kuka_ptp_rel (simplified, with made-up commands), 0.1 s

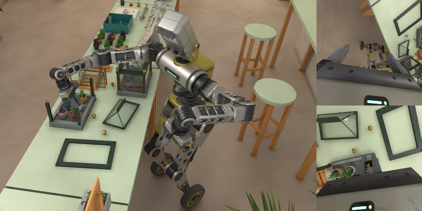R joints 83 33 -72 45 -85 107 -120, 540 -284 193, -27 27 -92, 72 69 0, 16. L joints -35 117 51 83 -55 100 -162, 420 375 382, 0 -26 -97, 0 -97 26, 110. Torso joints 398. Base. Camera 994 979 1315, -48 -58 -66, -79 61 4

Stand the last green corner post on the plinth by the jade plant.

R: PTP_REL {A1 -0.06, A2 0.00, A3 0.00, A4 0.00, A5 -0.01, A6 -0.07, A7 -0.02}
R: GRIP(0.0)
